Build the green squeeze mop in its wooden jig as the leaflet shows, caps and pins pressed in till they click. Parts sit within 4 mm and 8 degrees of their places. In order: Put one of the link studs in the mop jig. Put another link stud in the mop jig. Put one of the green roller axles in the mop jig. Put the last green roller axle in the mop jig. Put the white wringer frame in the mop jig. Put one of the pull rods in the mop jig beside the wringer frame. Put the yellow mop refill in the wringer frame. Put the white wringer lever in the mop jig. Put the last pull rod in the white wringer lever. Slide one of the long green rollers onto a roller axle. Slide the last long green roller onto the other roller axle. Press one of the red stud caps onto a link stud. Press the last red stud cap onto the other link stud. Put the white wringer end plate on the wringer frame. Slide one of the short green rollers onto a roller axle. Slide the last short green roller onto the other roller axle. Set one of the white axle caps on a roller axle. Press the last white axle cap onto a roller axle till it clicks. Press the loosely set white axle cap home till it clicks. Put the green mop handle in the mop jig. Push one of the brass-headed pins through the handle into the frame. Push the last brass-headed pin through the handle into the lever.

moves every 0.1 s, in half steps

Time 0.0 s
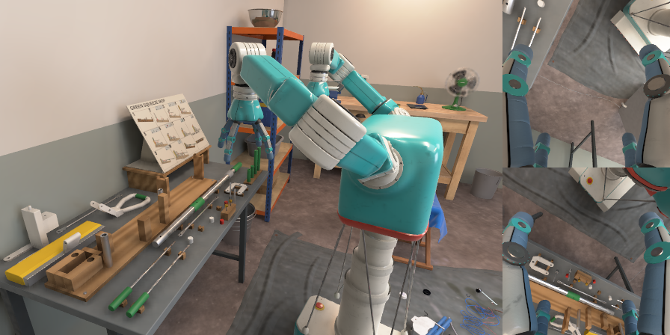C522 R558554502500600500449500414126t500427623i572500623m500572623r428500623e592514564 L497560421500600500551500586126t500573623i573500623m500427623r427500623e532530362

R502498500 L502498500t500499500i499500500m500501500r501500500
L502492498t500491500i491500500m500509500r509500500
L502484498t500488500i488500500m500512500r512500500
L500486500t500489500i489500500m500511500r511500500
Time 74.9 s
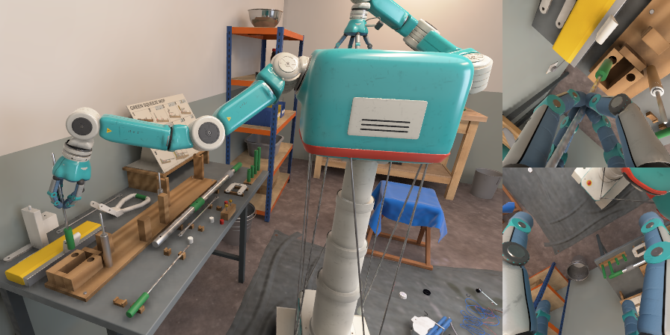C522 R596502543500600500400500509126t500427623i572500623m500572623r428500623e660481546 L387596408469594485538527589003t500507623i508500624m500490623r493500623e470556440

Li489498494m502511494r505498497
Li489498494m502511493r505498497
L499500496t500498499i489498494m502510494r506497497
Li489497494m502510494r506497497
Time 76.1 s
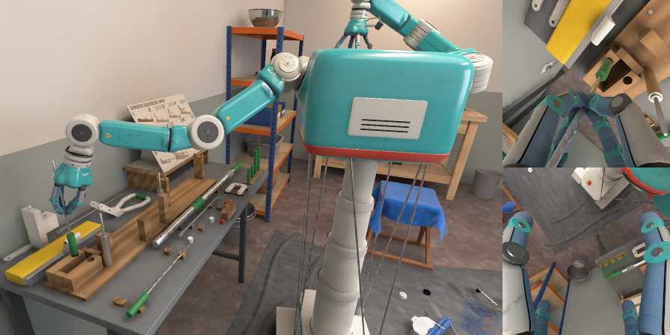C522 R596502543500600500400500509126t500427623i572500623m500572623r428500623e660481546 L388600408472595484537526589002t500506622i507500623m500490623r492500622e469555441

L497510495t500497498i489497494m502512493r506497497
L498510498t500495497i488498493m502513492r507498496
L498510498t500494496i486498492m502514492r508498496
L498512498t500495497i485497491m503513492r509497495
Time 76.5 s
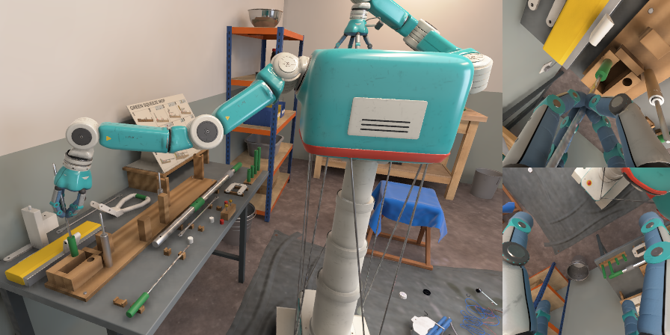C522 R596502543500600500400500509126t500427623i572500623m500572623r428500623e660481546 L388602408473595484538526589002t500506622i507500623m500490623r493500622e469555441

L498510498i486497492m503513493r508497496
L499510496i487497492m503513493r508497496
L499510496i487497492m503513493r508497496
L498510498t500496498i488497493m503512493r507497496
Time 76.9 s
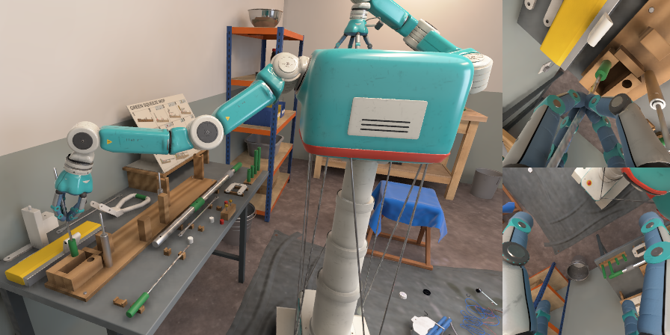C522 R596502543500600500400500509126t500427623i572500623m500572623r428500623e660481546 L388605408472595484538526589002t500505622i507500623m500490623r493500622e469556442

L498512498t500498500i490497495m503510495r505497498
L496512497i490497495m503510495r505497498
L496510497t500498499i490497495m503510495r505497498
L499510496i489497494m503512493r505497497
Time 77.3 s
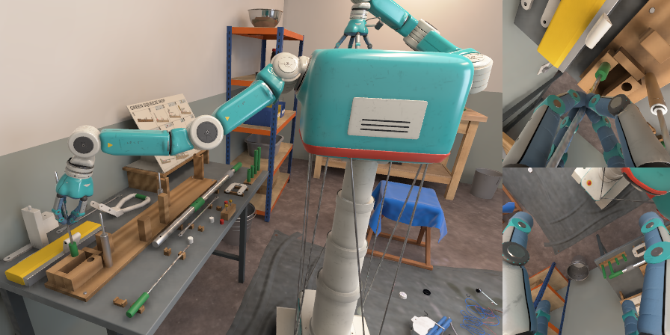C522 R596502543500600500400500509126t500427623i572500623m500572623r428500623e660481546 L388607408472595484538526589003t500506623i507500624m500490623r492500623e469556442

L499512496i489497494m503512493r505497497
L499512496i489497493m503512493r505497497
L499514496t500496498i488497493m503512494r506497497
L499514496t500495497i487497492m503513493r507497496
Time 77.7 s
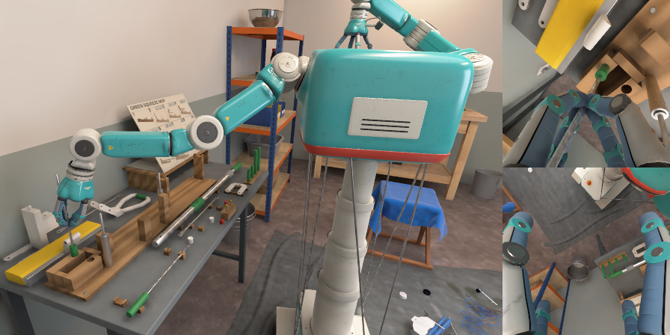C522 R597502543500600500400500509126t500427623i572500623m500572623r428500623e660481546 L388609408472595484538526589002t500506622i507500623m500490623r493500622e469556442

L497498495i487497492m503513492r508497496
Li487497492m503513492r508497496
Li487497492m503513492r508497496
L499494496i487497492m503513492r508497496
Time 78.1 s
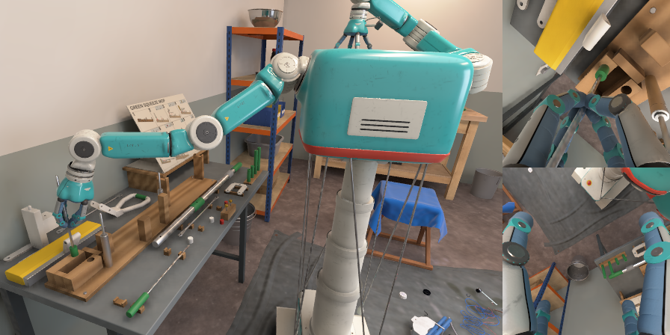C522 R596502543500600500400500509126t500427623i572500623m500572623r428500623e660481546 L388610408473595484538525589002t500505622i507500623m500490623r493500622e468556442

Li487497493m503513493r508497496
Li487497493m503513493r508497496
Li487497493m503513493r507497496
L497500493498500500500i487497492m503514492r507497496
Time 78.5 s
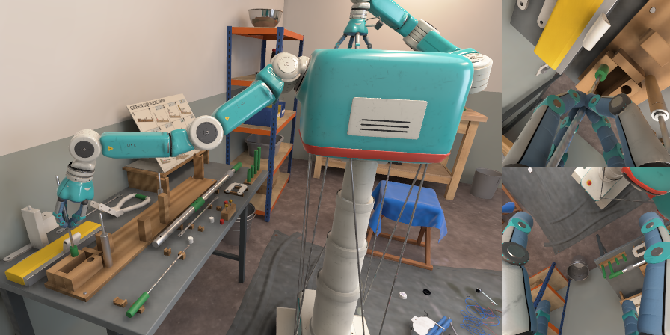C522 R596502543500600500400500509126t500427623i572500623m500572623r428500623e660481546 L388610408473595484538526589002t500505622i507500624m500490623r493500623e469556442

L497502493i487496492m503514492r507497496
L497502493t500495497i486496492m503514492r507497496
Li487496492m503513492r507497496
Li487496492m503513492r507497496
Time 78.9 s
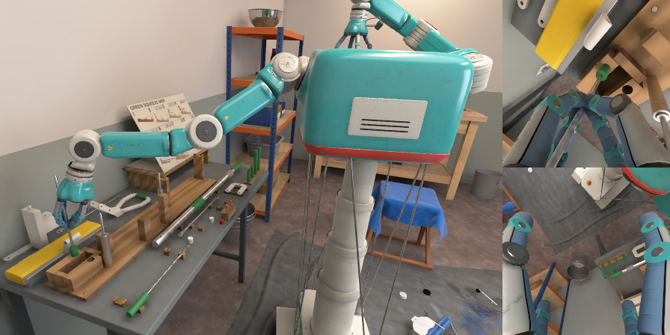C522 R596502543500600500400500509126t500427623i572500623m500572623r428500623e660481546 L387610408472595484538526589002t500505622i507500623m500490623r493500622e468556443

Li487496492m503513493r507497497
L499502494t500496498i490497495m502509495r505498498
Lt500499500i497499499m501503499r501499500
Lt500501500i501500500m500499500r499500500
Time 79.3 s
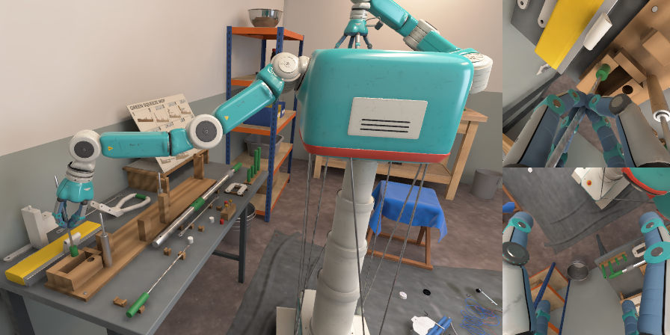C522 R596502543500600500400500509126t500427623i572500623m500572623r428500623e660481546 L387610408472595484538526589002t500506622i508500624m500490623r493500623e468556443

L499502494500500500500t500502500i502500500m500498500r498500500
Lt500503499i503500499m500497499r496500499
Lt500505500i504500499m500495500r495500500
Lt500513500i512500498m500490500r489500500
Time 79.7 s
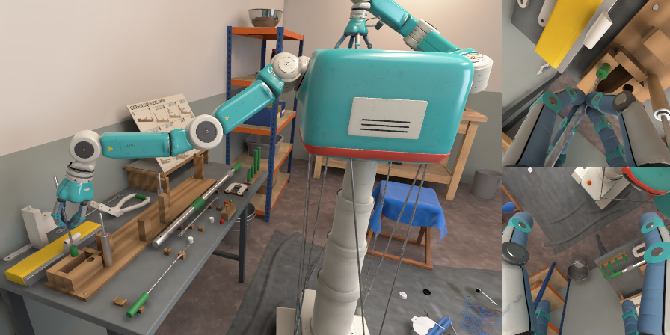C522 R596502543500600500400500509126t500427623i572500623m500572623r428500623e660481546 L387610407472595483538527589009t500509622i512500624m500487623r490500622e468556442

Lm500492501r490500501
Lt500508501i508500500
Li503500501
Lm500499500
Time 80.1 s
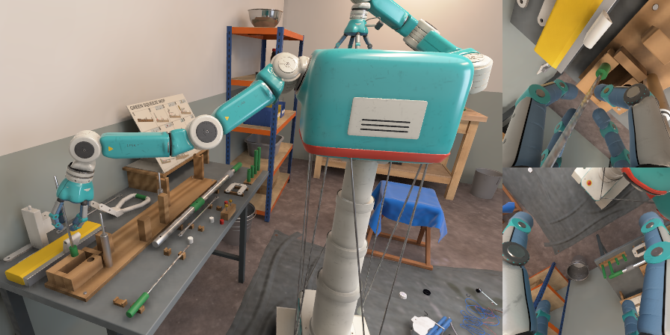C522 R596502543500600500400500509126t500427623i572500623m500572623r428500623e660481546 L387610407472595483538527589027t500521623i521500623m500480623r481500623e468556442

Lr499500500
hold
hold
hold
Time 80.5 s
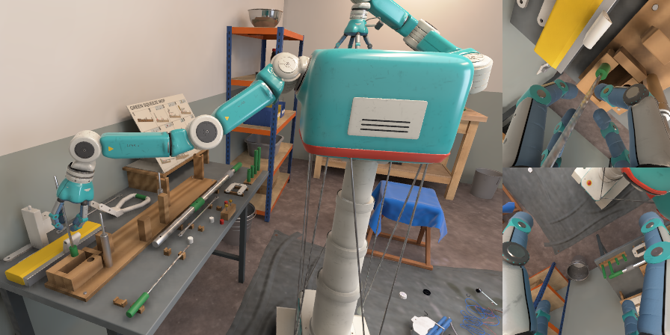C522 R596502543500600500400500509126t500427623i572500623m500572623r428500623e660481546 L387610407472595483538527589028t500521623i521500623m500480623r480500623e468556443

hold
L497500495
L495500495
hold
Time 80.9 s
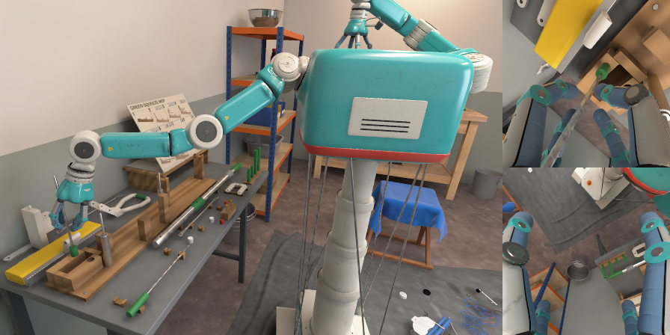C522 R596502543500600500400500509126t500427623i572500623m500572623r428500623e660481546 L387610407472595483538527589028t500521623i521500623m500480623r480500623e468555442

hold
L500498498
L513488505
L530476514
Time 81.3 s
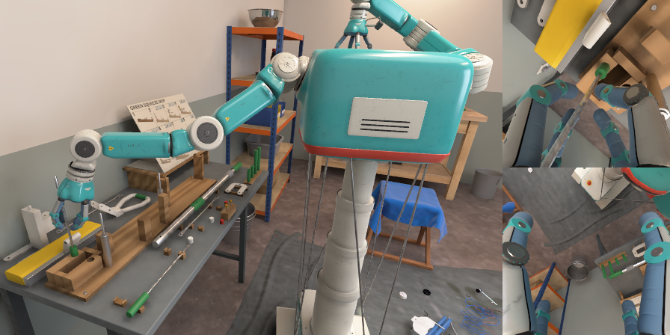C522 R596502543500600500400500509126t500427623i572500623m500572623r428500623e660481546 L388609408472595483538527589028t500521623i521500623m500480623r480500623e470558442

L549462521
L562454528
L578456531498494500500
L590468531496486501500
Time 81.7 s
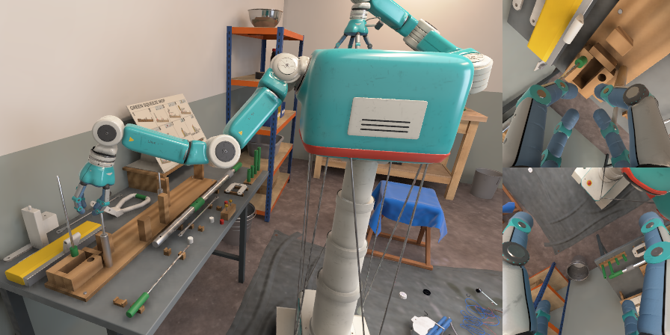C522 R596502543500600500400500509126t500427623i572500623m500572623r428500623e660481546 L402600414472594482536527589028t500521623i521500623m500480623r480500623e483571442

L591508513491472506500
L589548494484458509500
L584566487482452511500
L582568485483450515500
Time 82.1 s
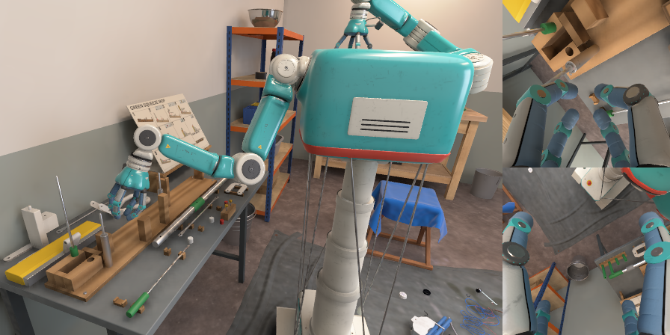C522 R596502543500600500400500509126t500427623i572500623m500572623r428500623e660481546 L422607415473590464508539592028t500521623i521500623m500480623r480500623e501585449

L582568485483452517500
L582566485480456519500
L572558487482462519500
L563552489485466517500
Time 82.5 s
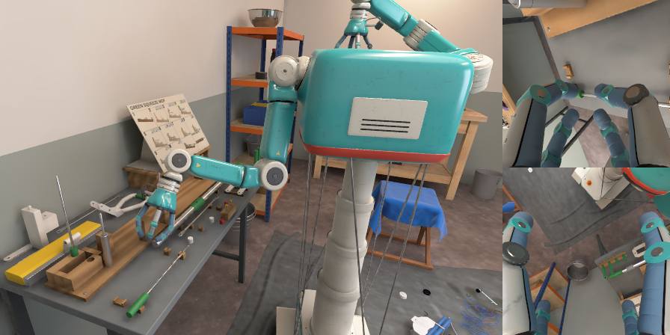C522 R596502543500600500400500509126t500427623i572500623m500572623r428500623e660481546 L439621411476579444473550582028t500521623i521500623m500480623r480500623e520592461

L555546490487472516500
L547540490489476514500
L536530492492482511500
L525522495495488507500
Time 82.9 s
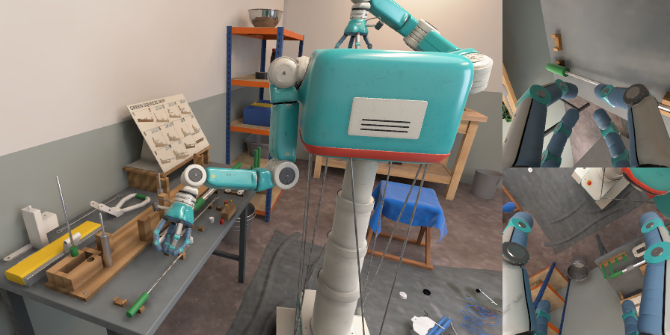C522 R596502543500600500400500509126t500427623i572500623m500572623r428500623e660481546 L450630410479571433453552571028t500521623i521500623m500480623r480500623e529594468

L513512496497492504500
hold
L498500498500500500500
hold
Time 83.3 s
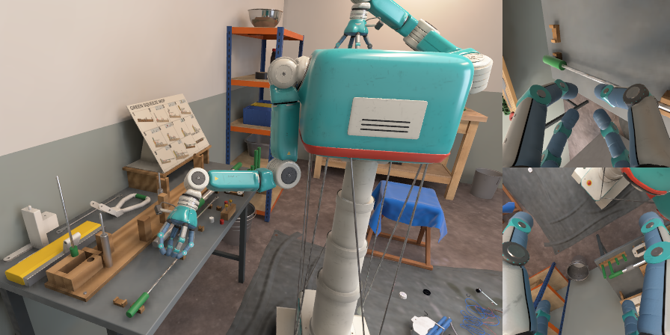C522 R596502543500600500400500509126t500427623i572500623m500572623r428500623e660481546 L452631409480570432449552569028t500521623i521500623m500480623r480500623e530594469

hold
L500498498
hold
hold
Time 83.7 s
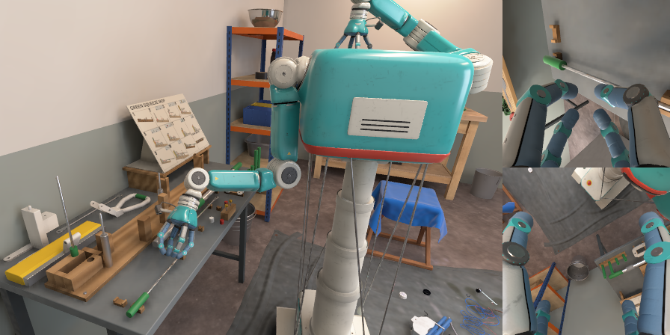C522 R596502543500600500400500509126t500427623i572500623m500572623r428500623e660481546 L452631409480570432450552569028t500521623i521500623m500480623r480500623e530594469

L492518486
L487536473
L484540465
L484540465502500502500
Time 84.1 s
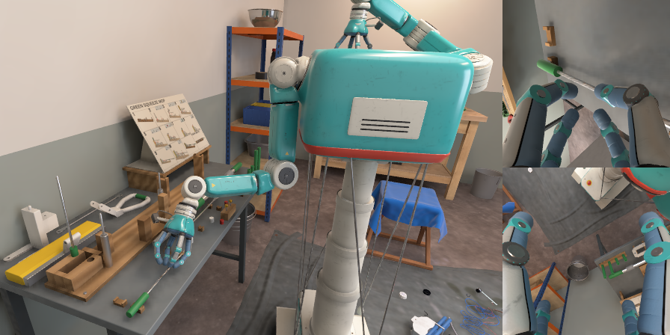C522 R596502543500600500400500509126t500427623i572500623m500572623r428500623e660481546 L450637405480570432450553569028t500521623i521500623m500480623r480500623e527594467

L490532468
L492522476
L494512487
hold
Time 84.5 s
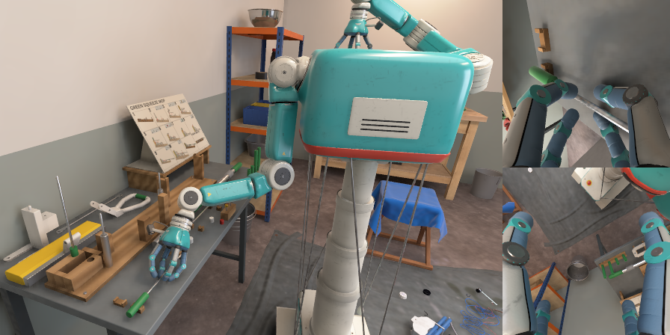C522 R596502543500600500400500509126t500427623i572500623m500572623r428500623e660481546 L448643400479570432449552569027t500519623i521500623m500480623r480500623e524594464

hold
hold
L500502498t500496501i494500500m500505500r504500501
hold
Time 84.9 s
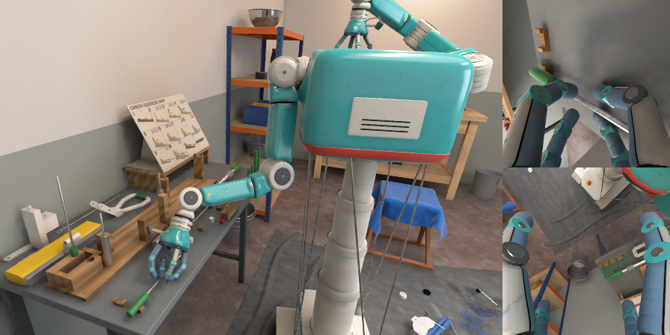C522 R597502543500600500400500509126t500427623i572500623m500572623r428500623e660481546 L448643400479570432449552569025t500519623i520500623m500480623r481500623e524594464

Lt500495500m500505500r504500500
Lt500494500i494500500m500506500r506500500
Lt500494500i494500500m500506500r506500500
Lt500495500i494500500m500506500
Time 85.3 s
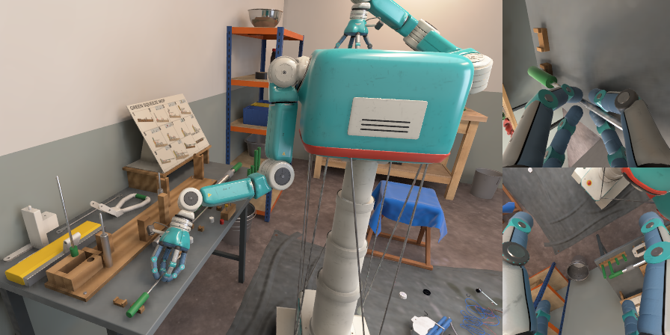C522 R596502543500600500400500509126t500427623i572500623m500572623r428500623e660481546 L448643400479570432449552569012t500512623i514500624m500486624r487500624e524594464

Lt500494500i498500500m500506500r506500500
Lt500499500i499500499m500506500r506500500
Lt500500499m500506499r506500499
Lm500502499r506500499
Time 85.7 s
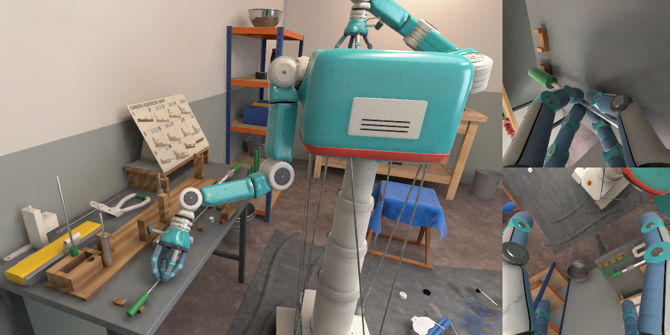C522 R596502543500600500400500509126t500427623i572500623m500572623r428500623e660481546 L448643400479570432449552569006t500510624i513500624m500491624r492500624e524594464

Lt500493497i492500497m500506496r506500496
Lt500490496i488500495m500509494r509500494
Li489500495m500510494
hold
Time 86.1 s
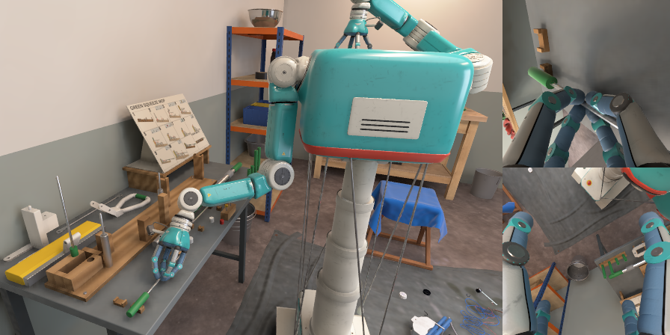C522 R596502543500600500400500509126t500427623i572500623m500572623r428500623e660481546 L448643400479570432449552569003t500508624i511500624m500492623r493500623e524594464

Lt500493497
Lm500510495r509500495
Lt500492496i489500494m500512494r510500494
L500486498i488500494
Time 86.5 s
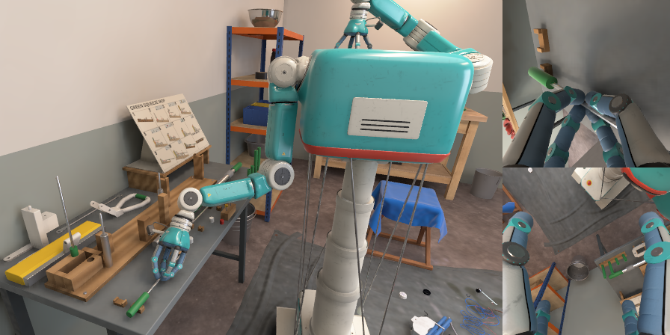C522 R596502543500600500400500509126t500427623i572500623m500572623r428500623e660481546 L448643400479570432449552569003t500508624i511500624m500492623r493500623e524594464

L501462496
L499438496501504496500t500493496i490500495m500511494r509500495
L497424495499508492500t500494497i491500496m499510495r508500496
L495428493499514486500r507500496
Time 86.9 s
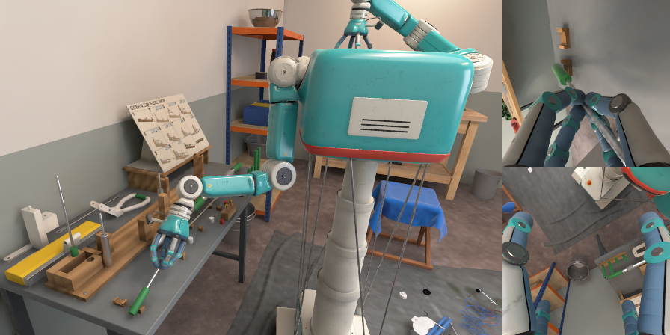C522 R596502543500600500400500509126t500427623i572500623m500572623r428500623e660481546 L448631399479571432453553570002t500507623i511500623m500492623r494500622e525593462

L494444489497522481500m499510495
L492458486496528477500
L492466486496528475500t500494497i490499495m499511494r508500496
L490468486496528477500t500493496i489499494m499513493r509500495
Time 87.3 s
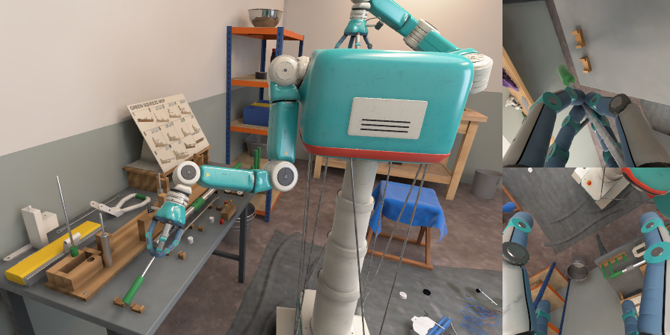C522 R596502543500600500400500509126t500427623i572500623m500572623r428500623e660481546 L447621397479573435476561576002t500507623i511500624m500492624r494500622e525591455

L490470486496530477500i488499493m499514492r510500494
L492470486496530477500i488499493
L492470486496528477500i488499494m499513492
L492468486496528477500i488498494m499513492
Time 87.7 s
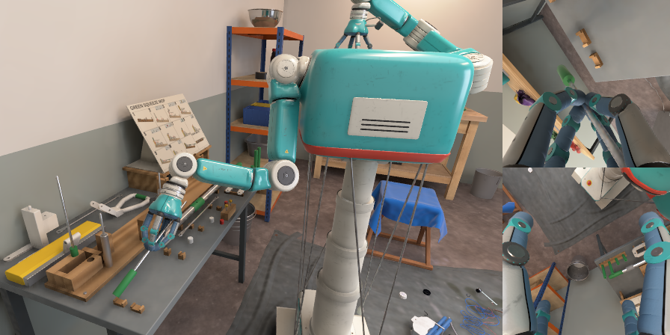C522 R596502543500600500400500509126t500427623i572500623m500572623r428500623e660481546 L445615395478575438504564576001t500507623i510500623m500492623r494500622e524588447

L492470488498530477500i488498494m499513492
L492470486498530479500i488498493m499513492
L490472486496530479500i488498493m499513492
L490472486496530479500i488498493m499514492
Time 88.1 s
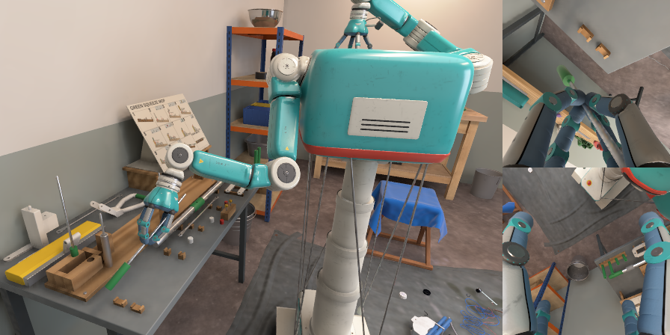C522 R596502543500600500400500509126t500427623i572500623m500572623r428500623e660481546 L444608392478578441532563571001t500507623i510500623m500492623r494500622e523583439

L488474488496530479500i488498494m499514492
L488474486496530479500i488498494m499514492
L486476485496532479500i488497494m499514492
L486478485497532481500i488497493m499514492
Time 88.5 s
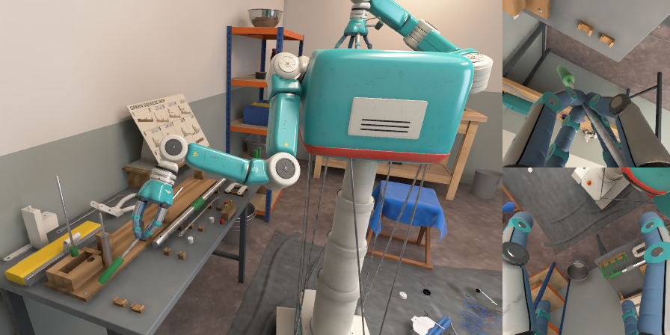C522 R596502543500600500400500509126t500427623i572500623m500572623r428500623e660481546 L441603390477580444557557559001t500507623i510500623m500492623r494500622e522578431

L484478487497530481500i488497493m499514492
L482480487495530481500i488497493m499514492
L483482485495532481500i488497494m499514492
L480486486495532481500i488497494m499514492
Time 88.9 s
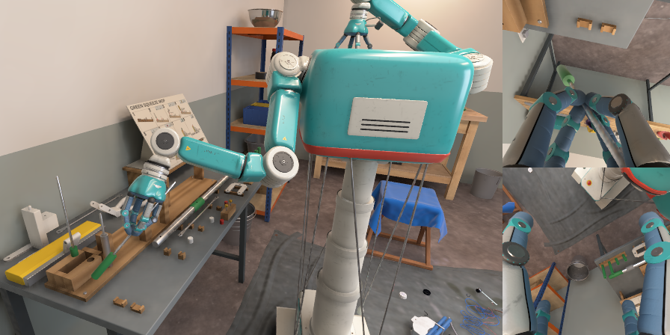C522 R596502543500600500400500509126t500427623i572500623m500572623r428500623e660481546 L438599387477582448577548541001t500507623i510500623m500492623r494500622e519572424

L478488486495532481500i488496494m499514492
L474490485497532481500i488496493m499514492
L474492485497530481500i488496493m499514492
L472494487495532483500i488496494m499514492
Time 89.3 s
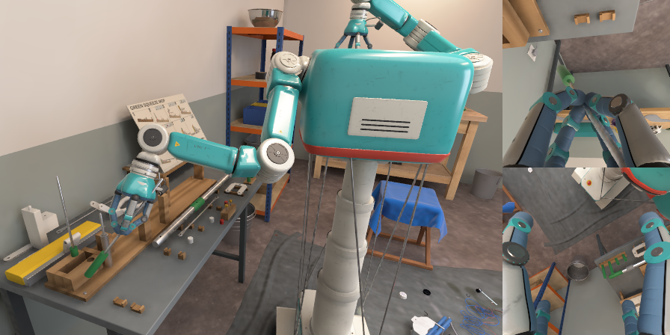C522 R596502543500600500400500509126t500427623i572500623m500572623r428500623e660481546 L433597385477584451591536520001t500507623i510500623m500492623r494500622e515566419

L472496487495532483500i488496494m499514492
L470498488497532483500t500496498i492496496m499511494r507500496
L469498490497534485500i492496496m499511494
L469500492495534485500i492496496m499511494e473494503
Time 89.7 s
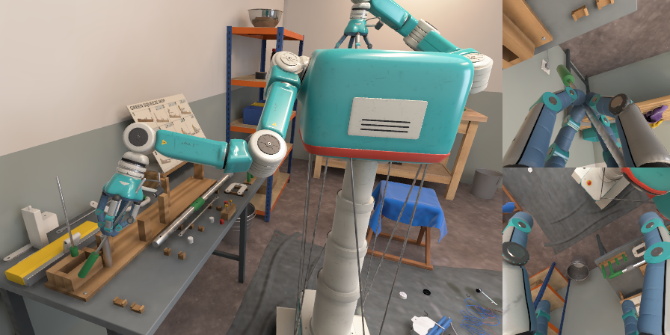C522 R596502543500600500400500509126t500427623i572500623m500572623r428500623e660481546 L427597382477586455597524495001t500507623i511500623m500492623r494500622e509560416

L470498495495532485500i492496496m499511494e470498507
L470500499497532485500i492496496m499511494e474490499
L471498501497534485500i492496496m499511494e476486498
L471498503495534485500t500496498i492496496m499511494e472496507
